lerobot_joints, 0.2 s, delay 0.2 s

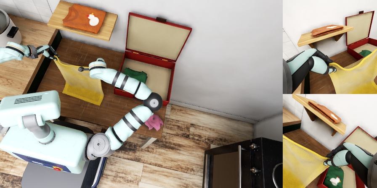R joints 107 64 -63 120 110 -99 117, 472 -77 1120, -1 21 -98, 100 0 -1, 0, tips 13 34 106, 19 45 106, 2 40 106. L joints 82 88 -47 126 107 -66 95, 472 160 1120, 0 -56 -83, -100 1 0, 0, tips 13 -32 105, 19 -45 106, 3 -42 105. Torso joints 211. Base. Camera -6 -322 2036, 40 -2 -92, 23 -97 12
{"right_j1.pos": 106.7, "right_j2.pos": 64.0, "right_j3.pos": -62.9, "right_j4.pos": 120.1, "right_j5.pos": 109.9, "right_j6.pos": -99.2, "right_j7.pos": 117.3, "right_grip.pos": 0, "right_thumb_x.pos": 13.0, "right_thumb_y.pos": 33.7, "right_thumb_z.pos": 105.8, "right_index_x.pos": 18.9, "right_index_y.pos": 45.0, "right_index_z.pos": 106.4, "right_middle_x.pos": 2.3, "right_middle_y.pos": 40.1, "right_middle_z.pos": 105.8, "left_j1.pos": 82.2, "left_j2.pos": 88.4, "left_j3.pos": -47.2, "left_j4.pos": 126.0, "left_j5.pos": 107.1, "left_j6.pos": -65.5, "left_j7.pos": 95.0, "left_grip.pos": 0, "left_thumb_x.pos": 12.8, "left_thumb_y.pos": -31.7, "left_thumb_z.pos": 105.5, "left_index_x.pos": 18.8, "left_index_y.pos": -45.1, "left_index_z.pos": 106.3, "left_middle_x.pos": 3.2, "left_middle_y.pos": -41.6, "left_middle_z.pos": 104.7, "t1.pos": 210.6, "forward.pos": 0.0, "left.pos": 0.0, "turn_left.pos": 0.0}

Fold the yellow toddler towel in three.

{"right_j1.pos": 101.0, "right_j2.pos": 60.9, "right_j3.pos": -63.3, "right_j4.pos": 115.7, "right_j5.pos": 102.3, "right_j6.pos": -96.3, "right_j7.pos": 112.8, "right_grip.pos": 0, "right_thumb_x.pos": 16.7, "right_thumb_y.pos": 69.7, "right_thumb_z.pos": 87.1, "right_index_x.pos": 14.8, "right_index_y.pos": 20.9, "right_index_z.pos": 94.1, "right_middle_x.pos": 4.9, "right_middle_y.pos": 28.9, "right_middle_z.pos": 99.1, "left_j1.pos": 79.6, "left_j2.pos": 83.0, "left_j3.pos": -49.8, "left_j4.pos": 120.8, "left_j5.pos": 101.3, "left_j6.pos": -64.7, "left_j7.pos": 92.0, "left_grip.pos": 0, "left_thumb_x.pos": 16.5, "left_thumb_y.pos": -66.6, "left_thumb_z.pos": 86.8, "left_index_x.pos": 14.9, "left_index_y.pos": -21.4, "left_index_z.pos": 93.9, "left_middle_x.pos": 4.3, "left_middle_y.pos": -32.2, "left_middle_z.pos": 98.8, "t1.pos": 211.1, "forward.pos": 0.1, "left.pos": 0.2, "turn_left.pos": 0.0}
